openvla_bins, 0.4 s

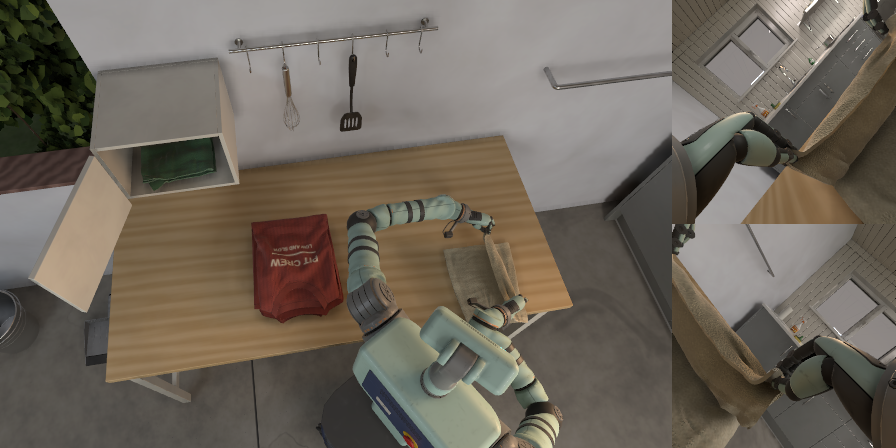R 565 252 1456, 43 22 88, 78 -58 -24, 0, tips 13 35 103, 19 45 105, 7 44 104. L 511 23 1577, 47 45 76, -87 14 46, 0, tips 15 -37 105, 19 -45 106, 3 -40 105. Base. Camera 2335, 0 -46 -89

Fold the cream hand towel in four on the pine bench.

102 143 149 135 140 122 0 128 128 128 128 128 128 128 128 128 102 143 149 126 143 120 0 128 128 128 128 128 128 128 128 128 128 128 128
